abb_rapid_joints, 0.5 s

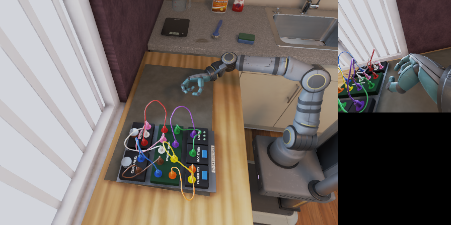R joints 88 24 74 93 46 47 -9, 545 -51 1026, 23 87 -44, 97 -26 0, 10, tips 14 23 90, 14 56 92, 5 36 62. Torso joints 358. Base. Camera 548 506 1623, 9 -61 -79, -99 -14 -1
MoveAbsJ [88.4,24.1,74.0,92.6,46.4,46.9,-8.7], vmax, fine, tool0;
g_MoveTo 10.3;
Set_thumb [14.1,23.4,90.3];
Set_index [14.5,56.0,91.8];
Set_middle [5.1,36.5,62.1];
Set_torso [358.4];
Set_base [0.0,0.0,0.0];

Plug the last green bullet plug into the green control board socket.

MoveAbsJ [87.8,24.4,71.0,84.5,43.3,54.2,-4.0], vmax, fine, tool0;
g_MoveTo 10.5;
Set_thumb [14.0,22.9,90.7];
Set_index [14.5,55.9,91.8];
Set_middle [5.1,37.1,61.3];
